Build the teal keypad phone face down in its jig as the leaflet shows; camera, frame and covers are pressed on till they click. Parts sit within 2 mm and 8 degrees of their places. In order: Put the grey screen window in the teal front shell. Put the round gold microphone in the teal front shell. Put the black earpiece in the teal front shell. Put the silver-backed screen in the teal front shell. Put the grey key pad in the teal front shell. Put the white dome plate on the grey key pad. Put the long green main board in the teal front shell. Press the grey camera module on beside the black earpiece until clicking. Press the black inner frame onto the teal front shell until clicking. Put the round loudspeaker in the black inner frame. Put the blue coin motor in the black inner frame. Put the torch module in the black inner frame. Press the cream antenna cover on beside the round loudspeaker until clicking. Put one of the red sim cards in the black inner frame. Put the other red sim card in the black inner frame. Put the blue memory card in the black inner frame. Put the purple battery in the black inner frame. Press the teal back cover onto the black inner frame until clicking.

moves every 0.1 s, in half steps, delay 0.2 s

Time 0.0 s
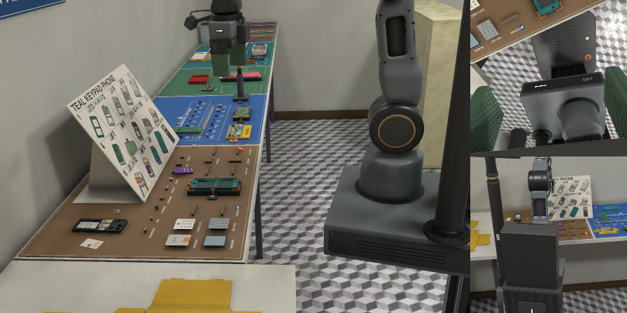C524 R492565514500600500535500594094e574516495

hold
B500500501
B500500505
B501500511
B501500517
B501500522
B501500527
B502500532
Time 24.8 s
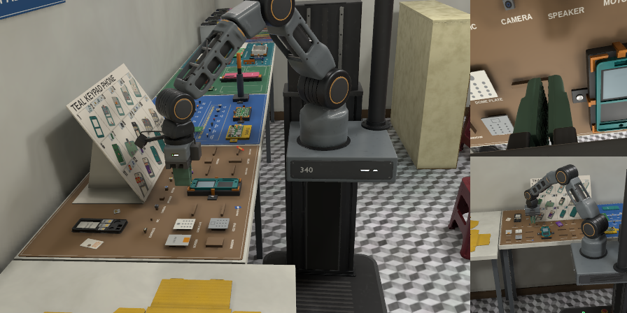C524 R462629503499600500511500599005e519531543

R585524558
R557534540
R528538520
R507530505
R500516500
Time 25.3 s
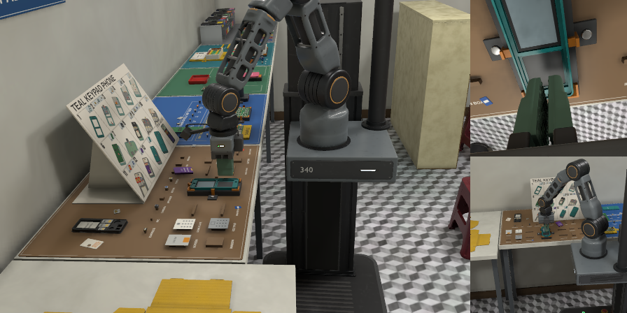C524 R486634518499600500511500599005e532522553

hold
hold
hold
hold
R500506500
R500512500
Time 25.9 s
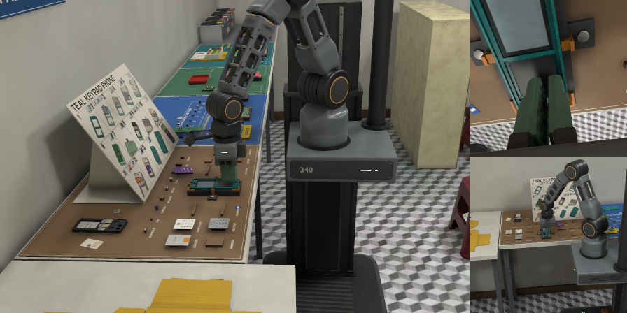C524 R487638519500600500511500599005e530523551

hold
hold
hold
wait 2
R500500502500498500500
R500500500500496500504
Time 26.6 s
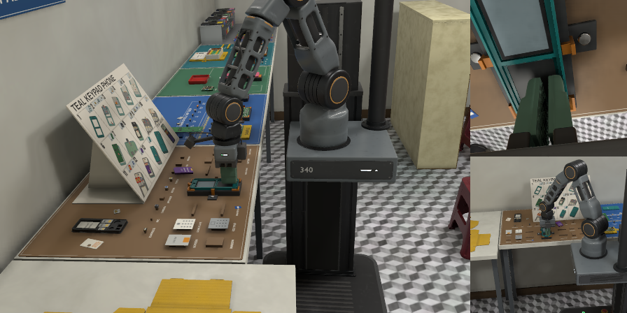C524 R487639519500600500511500599005e530523551

R500500500
hold
R494490501
R490482503
R492484501
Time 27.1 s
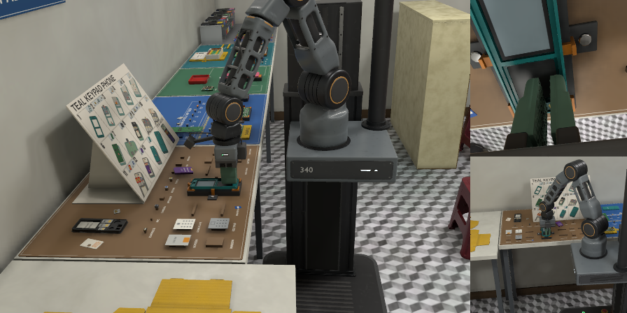C524 R487639519500600500509500600007e530523551

hold
hold
hold
hold
R495480495500490500516
R488462486500474500500
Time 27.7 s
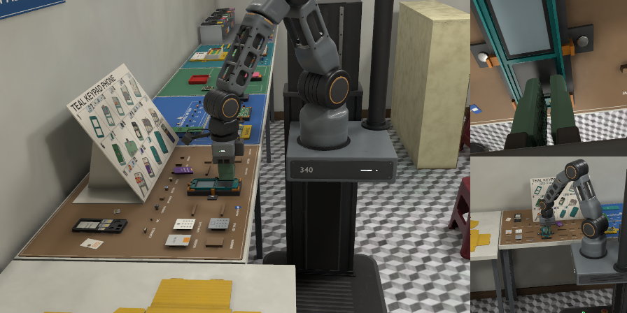C524 R485637519500600500509500600008e530522552

R470462466500444500500
R453474445500414500500
R444488436500398500500
R446496438500394500500
R449500443500392500500
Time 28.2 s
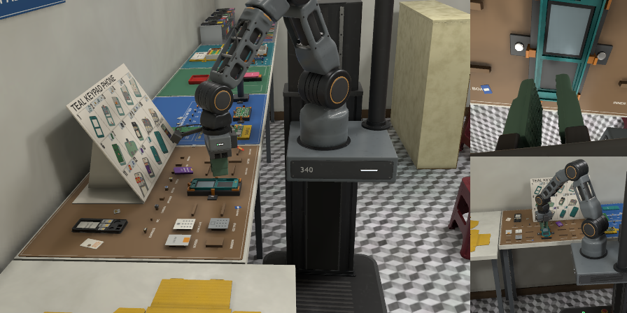C524 R479630513500600500472500596021e530523551

R451500445500392500500
R455500448500392500500
R455500448500392502500
R455500448500392502500
R455500448500392500500
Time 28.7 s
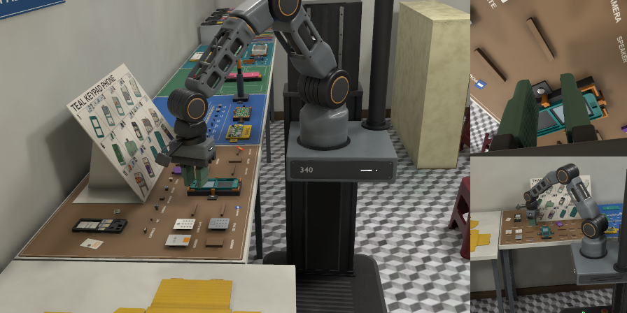C524 R466629498501600500405501531024e520531541

R455500446500392500500
R453502445500392502500
R449504443500392502500
R447508441500396500500
R453522447500406500500
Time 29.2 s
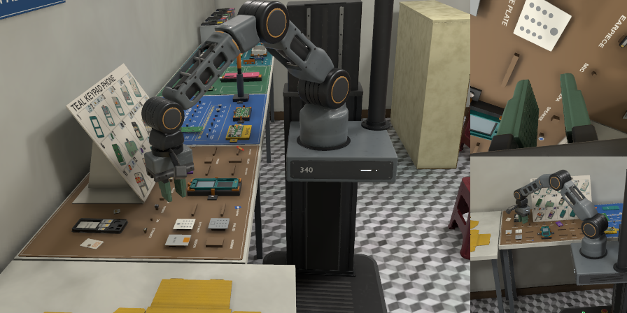C524 R454629484500600500421501439024e512542533

R463536457500420500500
R479540475500448502500
R491536489498472502500
R498520500
hold
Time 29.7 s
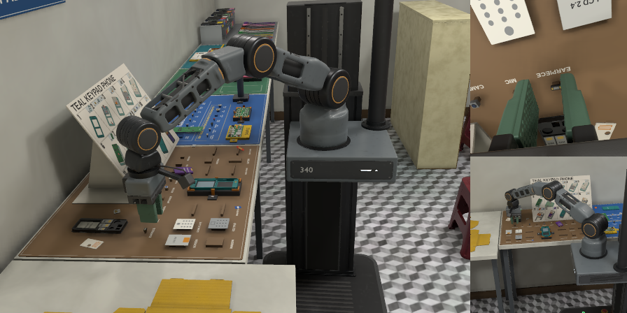C524 R443636472501600501484501401024e504559524

R500500500500500500500
hold
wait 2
R500512500
R498522498
R498522498
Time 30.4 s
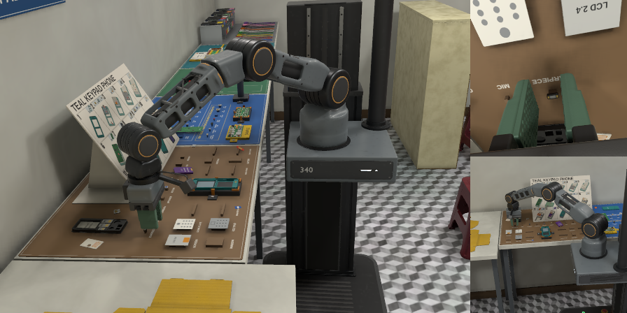C524 R443638472500600500489500401024e503560524

R500512500
hold
R500502500
hold
hold
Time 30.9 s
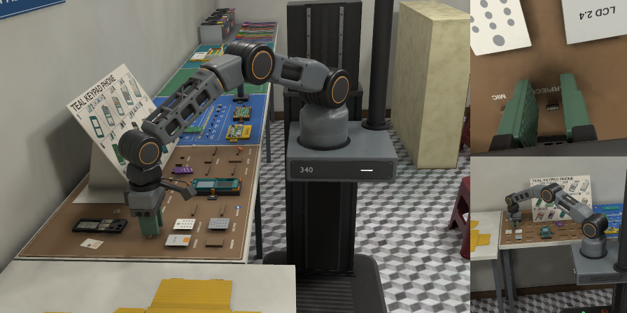C524 R443642471500600500489500401024e503562523

hold
R500500500500500500486
hold
hold
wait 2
R500500500500500500497
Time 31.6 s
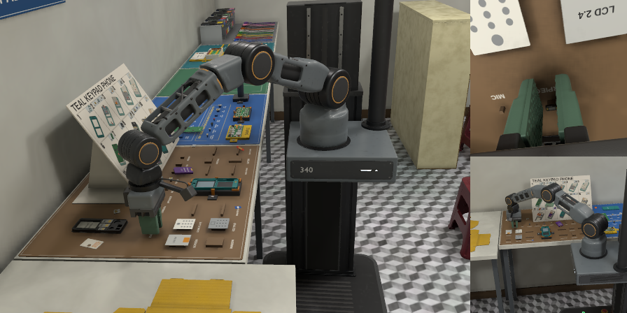C524 R443642471500600500489500401011e503563523

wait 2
R500490500
R500472500
R508452517
R522438545
R539446574
R548470595
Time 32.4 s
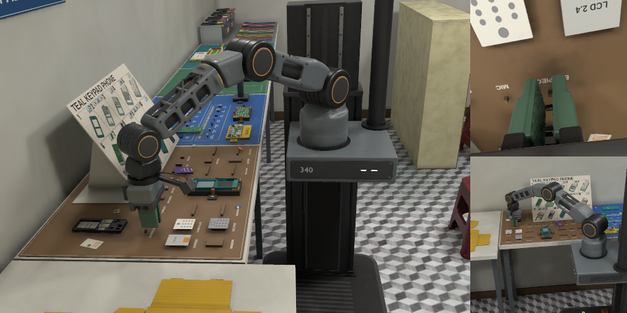C524 R443637472500600500489500401011e504559525

R552490606
R556498610
R556502610
R554504610
R548512595
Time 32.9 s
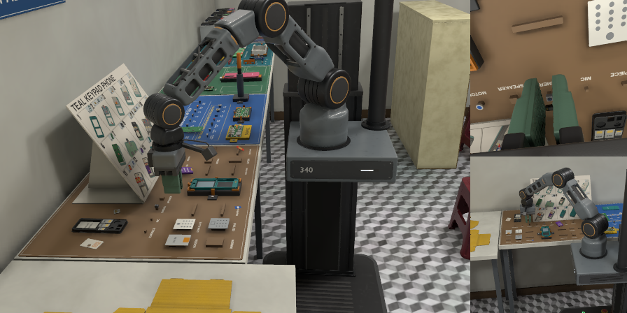C524 R456630496500600500489500401011e514536539

R540524578
R525534552
R511534524
R503526506
hold
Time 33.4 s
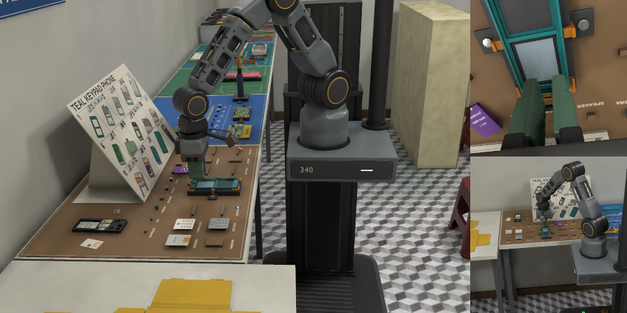C524 R467634518500600500489500401011e521527550

R500502500
hold
hold
hold
R500508500
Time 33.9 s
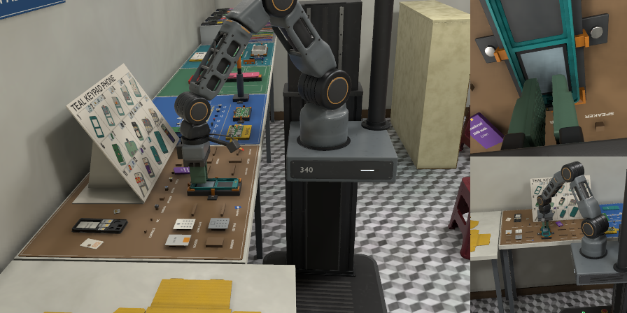C524 R467637519500600500489500401011e520528549

R500514498
hold
hold
hold
hold
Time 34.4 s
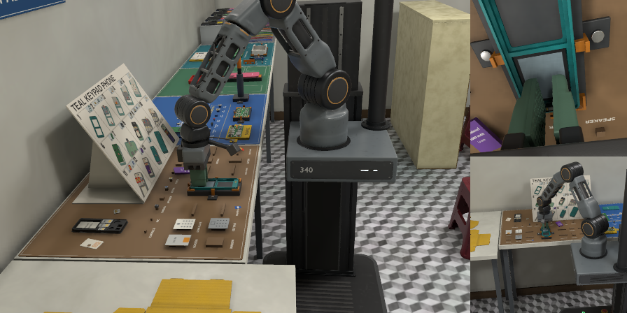C524 R467639519500600500489500401011e519529549

hold
R500500500500502500506
hold
R500500500500500500500
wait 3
R504494501
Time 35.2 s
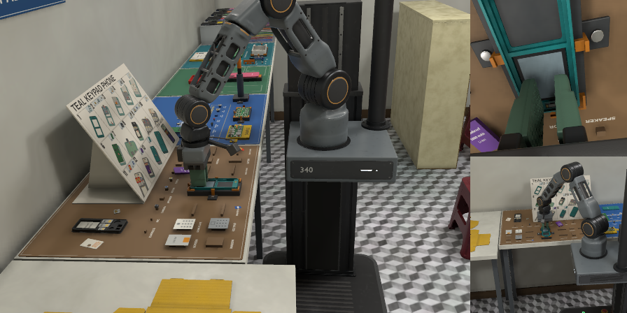C524 R467639519500600500488500401017e519529549

R508484499
R510482499
R506490499
hold
hold
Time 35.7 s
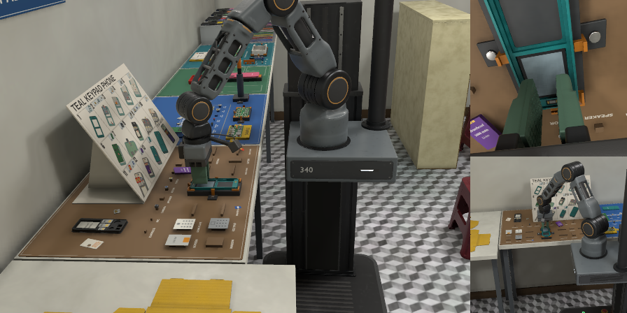C524 R469637519500600500488500401017e521527550

hold
hold
R499480494500500500535
R496464481
R491462444
R484476407
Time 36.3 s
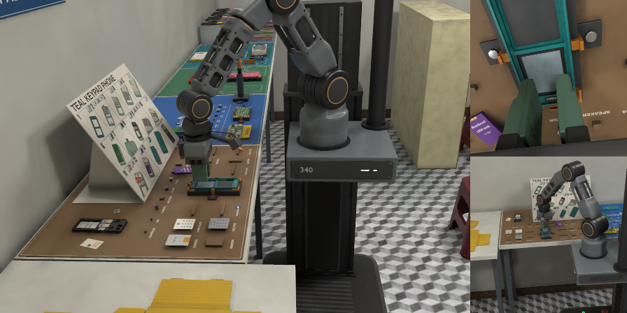C524 R469634518500600500488500401017e522527550

R479488382
R480496376
R480500374
R481502372
R480504374
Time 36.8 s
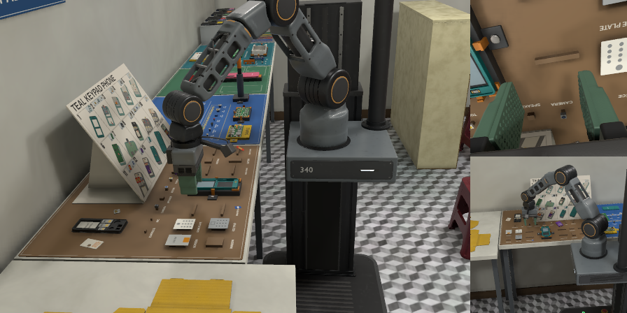C524 R464629492500600501489501401052e519532540

R480508380
R483524401
R487540428
R493542463
R496536485
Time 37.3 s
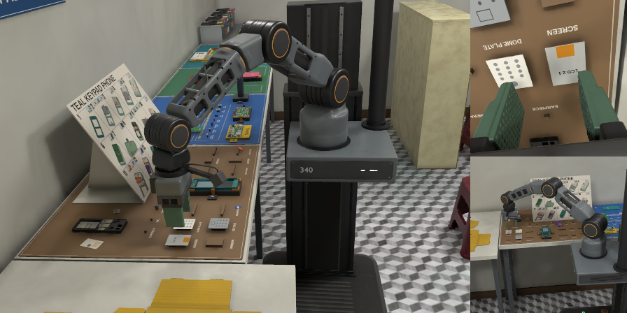C524 R460633463500600501489501401052e513550522

R498520500
hold
hold
hold
R500500500
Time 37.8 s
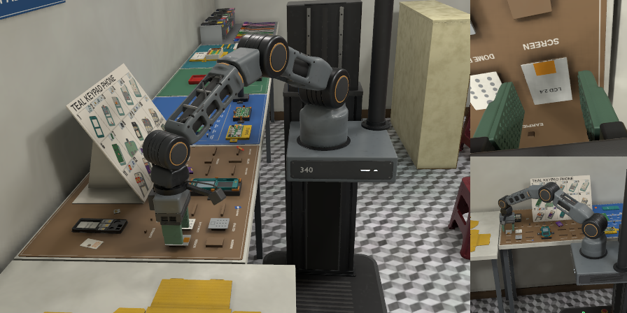C524 R459639460500600500489500401052e511558518

hold
hold
R500512500
R500522500
R500522500
R500514500
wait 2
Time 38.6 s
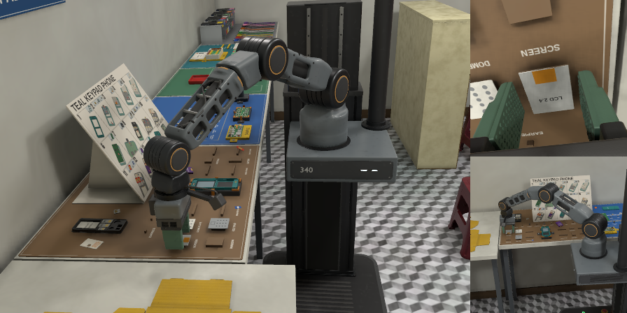C524 R459642460500600500489500401052e510559518

hold
hold
hold
R500500500500500500486
hold
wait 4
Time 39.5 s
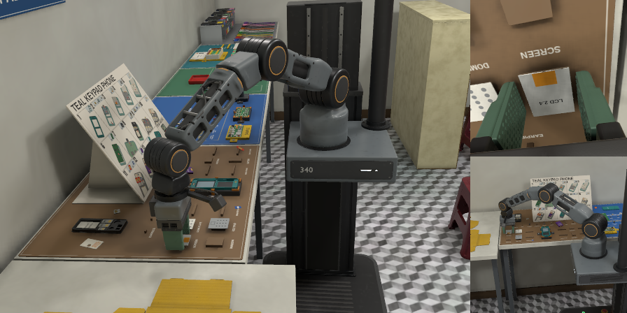C524 R459643460500600500489500401044e510559518

R500488500500500500497
R500466500
R505446521
R513436556
R518446593
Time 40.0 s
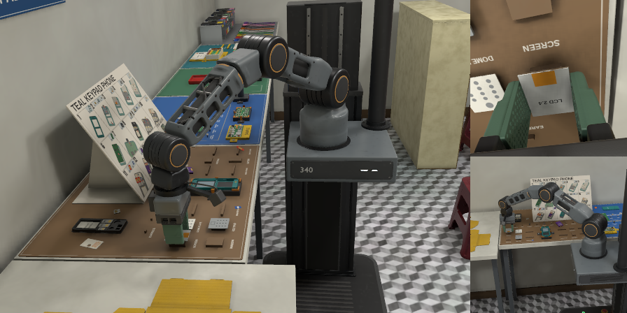C524 R459638460500600500489500401039e511558518

R521470616
R525492626
R527500633
R527502633
R525502630
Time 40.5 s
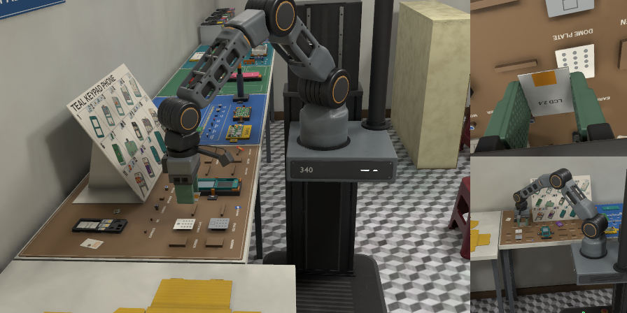C524 R464629487500600500489500401039e517537534

R523510618
R519524599
R513534568
R506536533
R501528508
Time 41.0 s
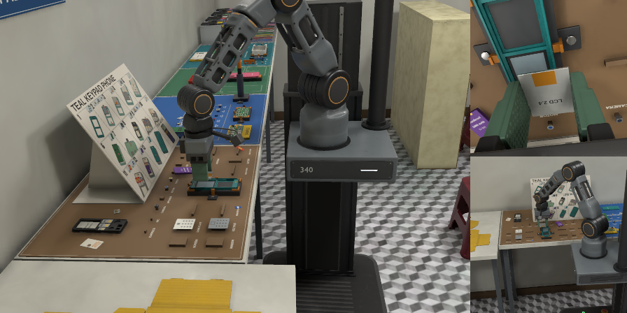C524 R471633516500600500488500401039e524526549

R500516500
R500504500
hold
hold
hold
R500504500
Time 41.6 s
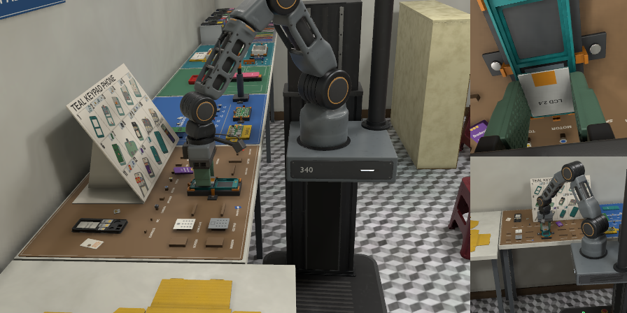C524 R471637519500600500489500401039e522527549

R500508500500498500500
R500508500
hold
hold
hold
hold
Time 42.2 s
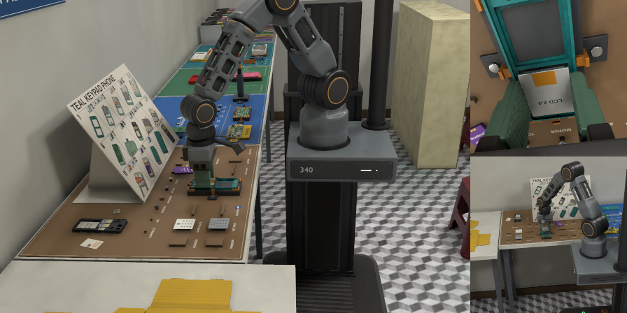C524 R471639519500600500489500401039e521527549

R500500500500500500506
hold
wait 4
R500494500
R500484500
R500480500
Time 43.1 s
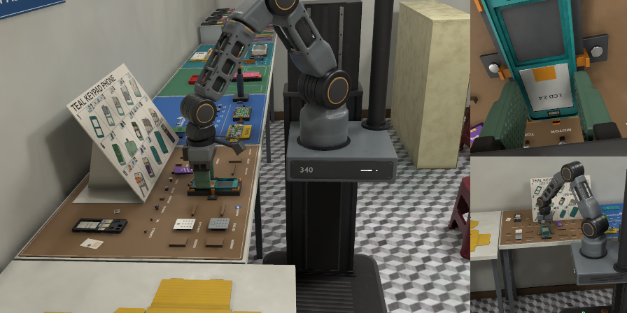C524 R471638519500600500489500401045e521527549

hold
hold
hold
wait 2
R501484492500500500509
R505472478
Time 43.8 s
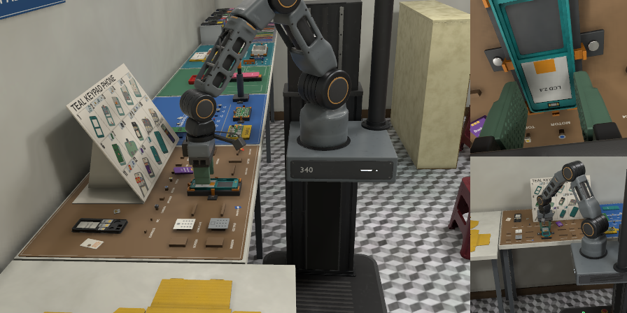C524 R471636519500600500489500401045e523526550

R512472443
R520482408
R526492384
R528498381500502500500
R526502382
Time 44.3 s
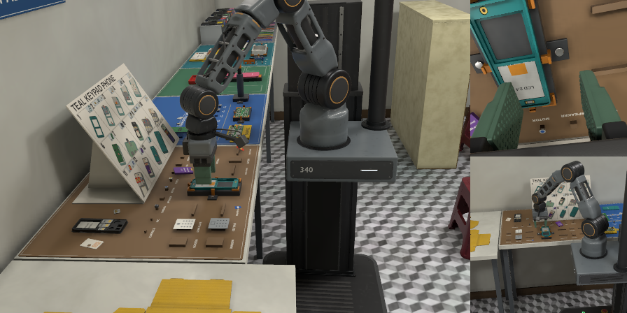C524 R473631508500600500489500401054e525526547

R525508386
R521520404
R516532427
R507536461
R502532486
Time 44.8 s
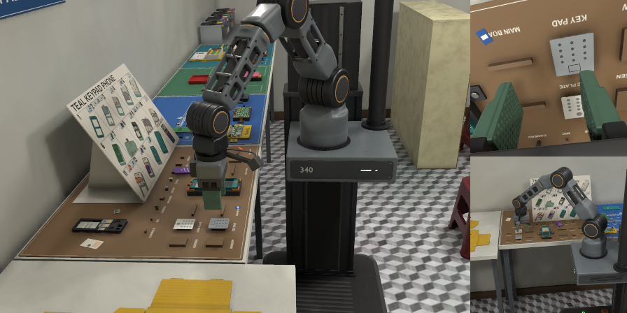C524 R480632478500600501489501401054e524534532

R500518500
R500506502
hold
R500500500
hold
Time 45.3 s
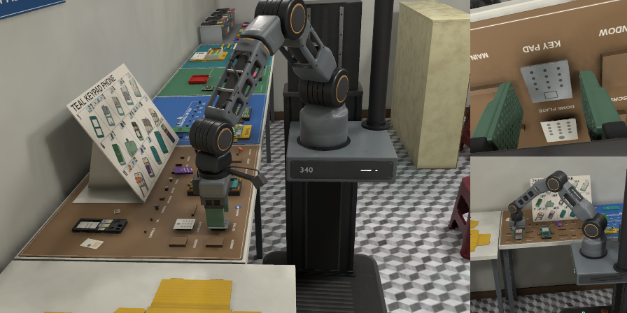C524 R481638473500600500489500401054e523538527

hold
R500512500
R500522500
R500522500
R500512500
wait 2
